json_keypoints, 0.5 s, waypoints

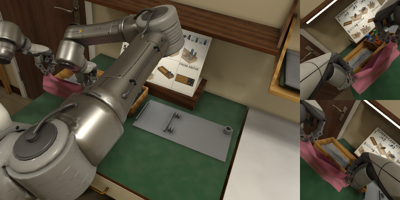R 578 68 176, -1 -1 -100, 99 13 -1, 0, tips 18 45 133, 26 61 135, 7 60 135, -11 46 60. L 582 266 177, 0 -1 -100, -98 18 0, 0, tips 18 -44 133, 26 -60 135, 6 -59 135, -11 -46 60. Base. Camera -63 -428 800, 72 24 -65, 39 -92 9
{"right": {"points": [578.5, 68.6, 296.4, 568.0, 66.6, 176.5, 587.9, 69.3, 176.3], "thumb": [17.7, 44.9, 133.3], "index": [25.7, 61.3, 135.3], "middle": [6.6, 59.7, 134.8], "ring": [-10.8, 46.4, 60.2]}, "left": {"points": [582.4, 266.2, 297.0, 572.2, 267.4, 177.0, 591.9, 263.8, 176.9], "thumb": [17.6, -44.3, 133.2], "index": [25.7, -59.7, 135.4], "middle": [6.1, -58.9, 134.6], "ring": [-10.6, -46.2, 60.5]}, "base": [0.0, 0.0, 0.000]}

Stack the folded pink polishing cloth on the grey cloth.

{"right": {"points": [657.3, 97.9, 334.9, 648.1, 96.4, 214.8, 668.0, 98.9, 214.9], "thumb": [18.8, 55.3, 129.2], "index": [24.2, 53.8, 132.5], "middle": [6.7, 54.4, 132.5], "ring": [-10.8, 46.6, 60.5]}, "left": {"points": [664.4, 298.2, 336.3, 655.7, 300.2, 216.2, 675.3, 296.4, 216.4], "thumb": [18.6, -55.1, 129.1], "index": [24.4, -53.3, 133.2], "middle": [6.0, -54.1, 132.4], "ring": [-10.6, -46.2, 60.4]}, "base": [0.1, 0.0, 0.000]}
